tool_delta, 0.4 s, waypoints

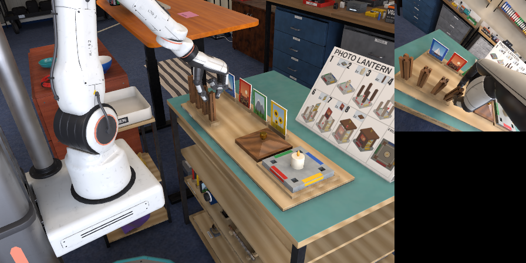R 13 554 1116, 0 100 1, 92 -1 40, 12, tips 21 42 176, 22 88 178, 9 62 105, -14 57 94, -30 55 84. Base. Camera 688, -4 54 84, 100 7 0

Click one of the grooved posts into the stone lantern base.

R500500500500499500488t500504500i501493500m500500500r500500500l500500500 B500500500
